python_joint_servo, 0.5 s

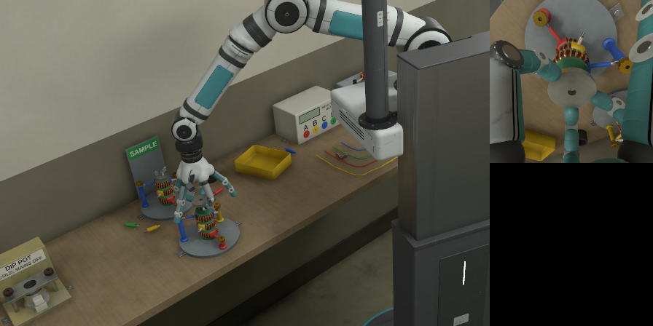R joints -74 61 78 0 41 56, 229 605 134, 0 0 -100, 95 31 0, 46, tips 0 -31 133, 99 -32 141, 19 25 133, -17 24 133, -90 -29 145. Torso joints 877. Base. Camera -1180 730 1078, 84 -16 -51, -27 -95 -14
arm.servo_j([-1.298, 1.057, 1.358, -0.004, 0.723, 0.985])
arm.gripper.move(0.046)
arm.move_thumb(0.000, -0.031, 0.133)
arm.move_index(0.099, -0.032, 0.141)
arm.move_middle(0.019, 0.025, 0.133)
arm.move_ring(-0.017, 0.024, 0.133)
arm.move_little(-0.090, -0.029, 0.145)
torso.move(0.877)
base.move(0.000, 0.000, 0.000)

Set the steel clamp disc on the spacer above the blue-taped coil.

arm.servo_j([-1.297, 1.101, 1.336, -0.003, 0.701, 0.984])
arm.gripper.move(0.031)
arm.move_thumb(0.000, -0.023, 0.129)
arm.move_index(0.100, -0.032, 0.140)
arm.move_middle(0.015, 0.017, 0.128)
arm.move_ring(-0.015, 0.021, 0.131)
arm.move_little(-0.089, -0.029, 0.145)
